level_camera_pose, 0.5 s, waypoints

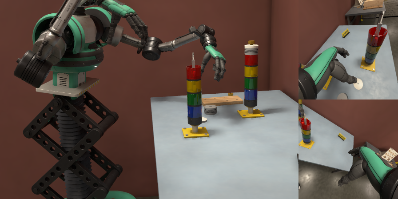R -80 154 1267, 0 100 1, 97 0 -22, 96, tips 15 -12 123, 21 106 124, 4 106 125, -13 107 122, -28 104 102. L 232 370 1649, -33 91 -26, -61 0 79, 84, tips 15 3 124, 24 -96 125, 6 -96 125, -10 -41 65, -22 -40 58. Base. Camera 580, -1 27 96, 100 6 0
R480538567500600501597500478096t500500500i500500500m500500500r500500500l500500500 L558592662467591474439500579084t500500500i500500500m500500500r500500500l500500500 B500500500

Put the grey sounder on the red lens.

R480539567 L567629697470593477439500579084t500499500i500501500r500501501l500501501
